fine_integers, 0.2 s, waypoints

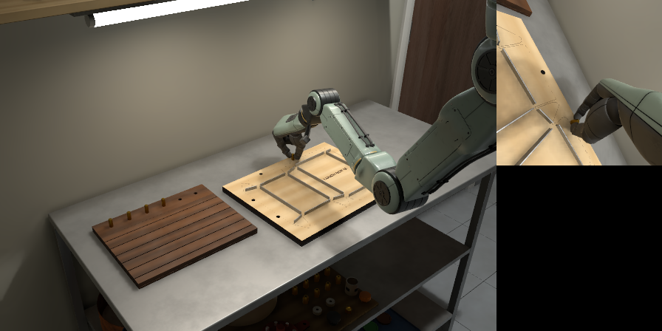R 755 -117 40, 12 -32 -94, 94 34 0, 1, tips 20 40 148, 22 67 151, 8 54 76, -14 51 67. Camera -299 771 798, 71 -49 -50, -57 -82 -1
75475,-11723,3986,16248,23260,-2869,72,1951,4048,14824,2237,6697,15080,835,5363,7598,-1358,5134,6732

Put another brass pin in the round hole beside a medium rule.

75479,-11734,3916,16250,23267,-2875,272,2000,3850,14823,2235,6949,15080,834,5364,7587,-1353,5051,6784
